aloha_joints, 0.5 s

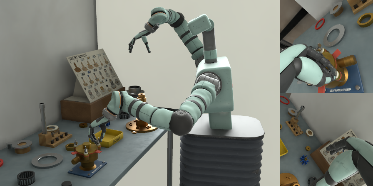R joints 147 49 -87 100 -107 104 -131, 403 1 442, 0 0 -100, 100 0 0, 81, tips 13 -10 103, 18 89 104, 3 90 105. L joints 26 76 -12 110 78 -88 74, 503 424 117, 0 0 -100, -96 -29 0, 6, tips 12 -30 104, 18 -49 105, 3 -49 105. Torso joints 241. Base. Camera 64 1647 667, 20 -95 -26, -98 -20 -1
[0.446, 1.329, -0.212, 1.916, 1.362, -1.532, 1.298, 0.07, 0.012, -0.030, 0.104, 0.018, -0.049, 0.105, 0.003, -0.049, 0.105, 2.568, 0.862, -1.514, 1.749, -1.867, 1.812, -2.289, 1.00, 0.013, -0.010, 0.103, 0.018, 0.089, 0.104, 0.003, 0.090, 0.105, 0.241, 0.000, 0.000, 0.000]

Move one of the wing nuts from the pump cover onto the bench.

[0.477, 1.372, -0.197, 1.941, 1.441, -1.565, 1.299, 0.00, 0.013, -0.037, 0.102, 0.017, -0.044, 0.104, 0.003, -0.045, 0.104, 2.568, 0.863, -1.514, 1.750, -1.867, 1.812, -2.289, 1.00, 0.013, -0.010, 0.103, 0.018, 0.089, 0.104, 0.003, 0.090, 0.105, 0.241, 0.000, 0.000, 0.000]
